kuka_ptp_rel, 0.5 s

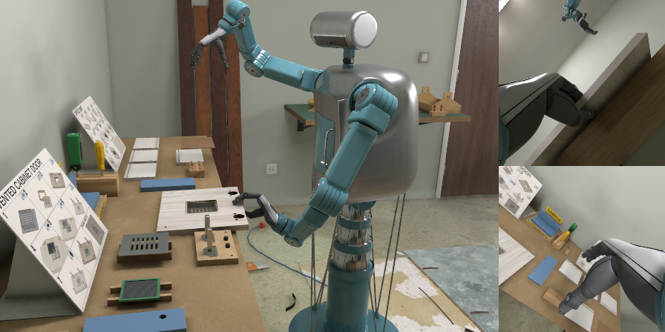R joints 108 42 -51 97 73 -112 45, 503 -242 448, 0 0 -100, 100 0 0, 96, tips 15 -12 123, 21 106 124, 4 106 125. L joints 39 18 -107 70 -91 -102 120, 446 80 18, 100 -3 -3, -2 18 -98, 11, tips 19 -34 124, 20 -61 125, 3 -59 124. Torso joints 321. Base. Camera 636 1526 602, -15 -94 -29, -99 15 1

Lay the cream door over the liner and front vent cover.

L: PTP_REL {A1 -2.05, A2 -1.11, A3 2.46, A4 -3.93, A5 -2.89, A6 0.33, A7 1.75}
L: GRIP(0.1)
